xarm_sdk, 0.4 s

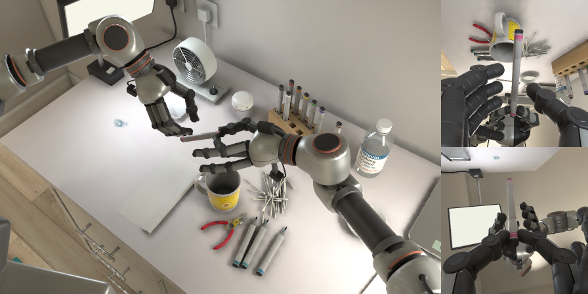R 518 -239 232, 27 93 -26, -96 28 0, 4, tips 0 -13 144, 23 78 145, 0 9 146, -23 78 145. L 545 -153 223, -17 -59 -79, 95 -33 3, 27, tips 0 23 145, 23 -21 146, 0 -22 146, -23 -22 146. Base. Camera -41 -391 910, 61 17 -78, 23 -97 -4
right.set_servo_cartesian([518.3, -238.8, 232.2, 180.0, 74.9, -106.5])
right.set_gripper_position(29)
right.move_thumb(0.0, -12.9, 143.6)
right.move_index(23.0, 78.1, 144.7)
right.move_middle(0.0, 9.1, 145.5)
right.move_ring(-23.0, 78.1, 144.7)
left.set_servo_cartesian([545.4, -152.6, 222.9, 177.5, 37.6, 69.5])
left.set_gripper_position(183)
left.move_thumb(0.0, 23.3, 144.8)
left.move_index(23.0, -20.8, 146.4)
left.move_middle(0.0, -21.6, 146.5)
left.move_ring(-23.0, -21.6, 146.5)
base.move(0.0, 0.0, 0.0)

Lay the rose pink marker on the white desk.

right.set_servo_cartesian([518.4, -239.2, 232.0, 179.7, 74.9, -106.7])
right.set_gripper_position(0)
right.move_thumb(0.0, 10.0, 131.5)
right.move_index(23.0, 77.7, 144.9)
right.move_middle(0.0, -24.6, 123.5)
right.move_ring(-23.0, 77.7, 144.9)
left.set_servo_cartesian([537.8, -178.3, 199.7, 177.4, 38.9, 69.4])
left.set_gripper_position(179)
left.move_thumb(0.0, 23.3, 145.3)
left.move_index(23.0, -21.2, 146.5)
left.move_middle(0.0, -21.2, 146.5)
left.move_ring(-23.0, -21.2, 146.5)
base.move(0.1, 0.0, 0.0)
